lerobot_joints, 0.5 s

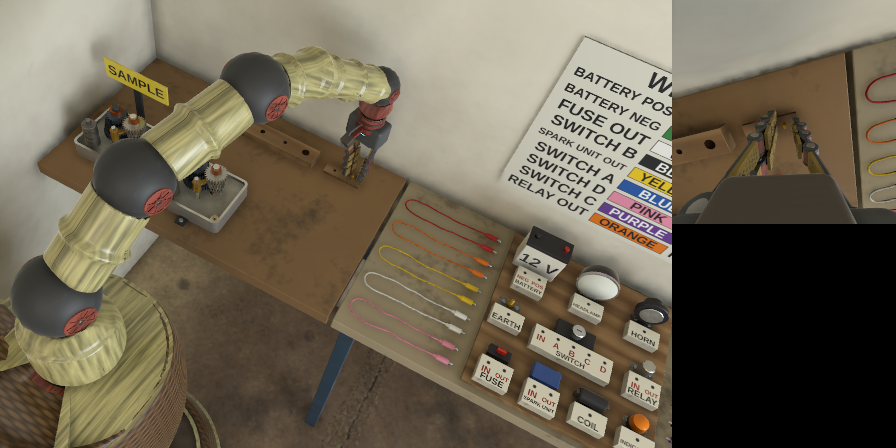R joints 14 44 22 57 0 57 -6, 761 -177 40, 0 0 -100, -14 -99 0, 24. Torso joints 172. Base. Camera -192 -467 1169, 56 18 -81, 50 -85 16
{"j1.pos": 13.7, "j2.pos": 44.4, "j3.pos": 22.0, "j4.pos": 56.8, "j5.pos": 0.1, "j6.pos": 56.6, "j7.pos": -6.0, "grip.pos": 18, "t1.pos": 172.0, "forward.pos": 0.0, "left.pos": 0.0, "turn_left.pos": 0.0}

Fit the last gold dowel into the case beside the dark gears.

{"j1.pos": 13.7, "j2.pos": 45.0, "j3.pos": 22.3, "j4.pos": 56.6, "j5.pos": 0.1, "j6.pos": 55.9, "j7.pos": -5.9, "grip.pos": 0, "t1.pos": 172.0, "forward.pos": 0.0, "left.pos": 0.0, "turn_left.pos": 0.0}
